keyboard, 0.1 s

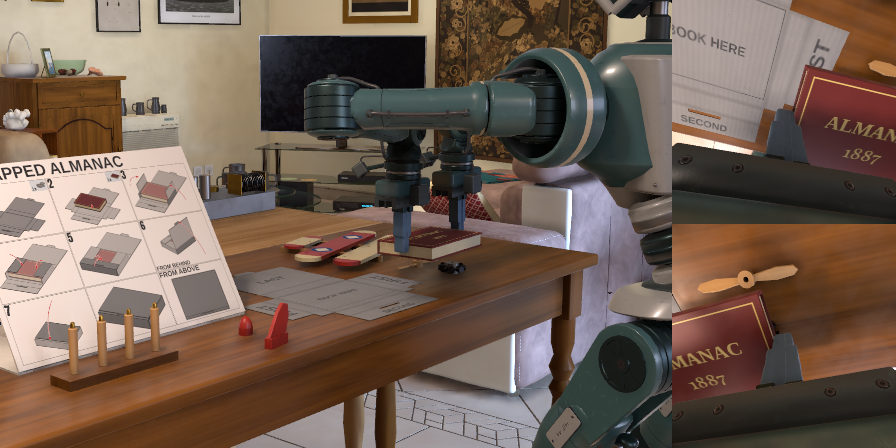R 237 368 1994, 3 100 1, 62 -3 79, 0. L 119 367 1837, -1 100 -2, 61 3 79, 0. Base. Camera 445, 0 18 98, 100 0 0

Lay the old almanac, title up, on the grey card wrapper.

R> a14 f3 s11 L> a14 f4 s11
